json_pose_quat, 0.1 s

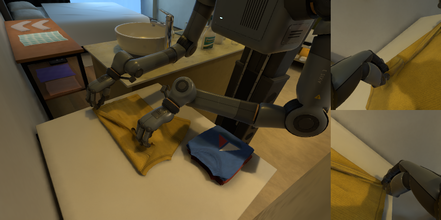R 597 -192 811, 25 6 -97, 94 20 26, 0, tips 18 48 119, 24 55 124, 6 56 124, -13 52 121. L 480 63 811, 24 6 -97, -94 -22 -25, 0, tips 18 -46 120, 25 -59 125, 6 -57 124, -13 -53 121. Base. Camera 615 430 1274, -38 -67 -64, -89 45 6
{"right": {"position": [0.597, -0.192, 0.811], "rotation": [0.081, 0.623, 0.771, 0.103], "gripper": 0.000, "thumb": [0.018, 0.048, 0.119], "index": [0.024, 0.055, 0.124], "middle": [0.006, 0.056, 0.124], "ring": [-0.013, 0.052, 0.121]}, "left": {"position": [0.480, 0.063, 0.811], "rotation": [0.097, -0.776, 0.618, -0.077], "gripper": 0.000, "thumb": [0.018, -0.046, 0.120], "index": [0.025, -0.059, 0.125], "middle": [0.006, -0.057, 0.124], "ring": [-0.013, -0.053, 0.121]}, "base": [0.000, 0.000, 0.000]}

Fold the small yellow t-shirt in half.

{"right": {"thumb": [0.020, 0.063, 0.112], "index": [0.024, 0.044, 0.118], "middle": [0.006, 0.050, 0.121]}, "left": {"position": [0.483, 0.063, 0.822], "rotation": [0.096, -0.776, 0.619, -0.073], "thumb": [0.020, -0.063, 0.112], "index": [0.024, -0.043, 0.119], "middle": [0.006, -0.050, 0.121], "ring": [-0.013, -0.054, 0.121]}}
